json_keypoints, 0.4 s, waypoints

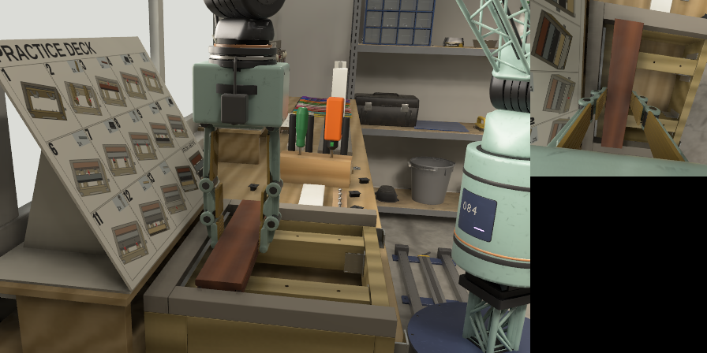R 933 351 104, 0 0 -100, -87 49 0, 56. Base. Camera 1155 1000 388, -35 -89 -28, -93 36 3
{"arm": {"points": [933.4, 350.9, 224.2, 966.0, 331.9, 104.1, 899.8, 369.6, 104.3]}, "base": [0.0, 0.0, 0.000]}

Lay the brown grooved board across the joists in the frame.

{"arm": {"points": [933.3, 350.7, 213.1, 972.4, 328.0, 93.0, 893.0, 373.2, 93.3]}, "base": [-0.1, 0.0, 0.000]}
